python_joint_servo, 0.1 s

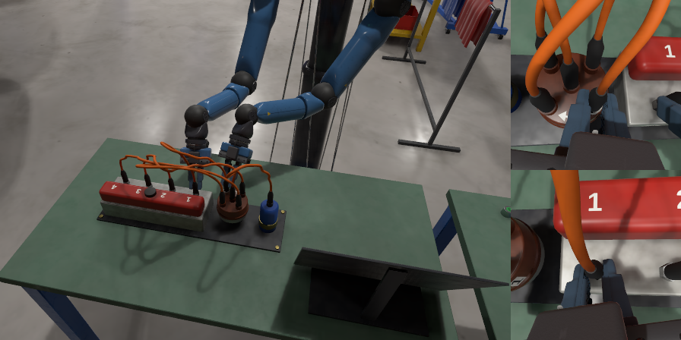R joints 4 24 80 15 -72 -27, 693 -205 113, 54 21 -82, 37 -93 1, 17. L joints -37 31 69 -29 -66 43, 666 -102 144, 70 2 -71, 3 -100 1, 16. Torso joints 787. Base. Camera 1336 244 930, -67 -25 -70, -38 92 3
right.servo_j([0.075, 0.419, 1.390, 0.267, -1.257, -0.469])
right.gripper.move(0.017)
left.servo_j([-0.641, 0.549, 1.201, -0.500, -1.144, 0.744])
left.gripper.move(0.016)
torso.move(0.787)
base.move(0.000, 0.000, 0.000)

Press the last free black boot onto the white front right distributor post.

right.servo_j([0.074, 0.429, 1.389, 0.261, -1.298, -0.466])
right.gripper.move(0.000)
left.servo_j([-0.637, 0.556, 1.202, -0.477, -1.172, 0.726])
left.gripper.move(0.000)
torso.move(0.786)
